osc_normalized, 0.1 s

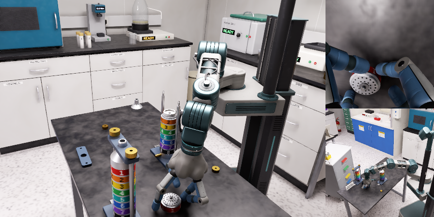R 396 611 15, 10 4 -99, -40 92 0, 47, tips 0 -33 128, 3 0 153, 0 33 127, -87 0 157. Base. Camera 539 1201 573, -11 -90 -42, -99 11 4

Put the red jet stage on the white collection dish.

[-0.001, 0.000, -0.007, 0.000, 0.000, 0.000, 0.42, 0.000, 0.000, 0.000, 0.019, 0.000, 0.005, 0.000, 0.000, 0.000, 0.000, 0.000, 0.000, 0.000, 0.000, 0.000]
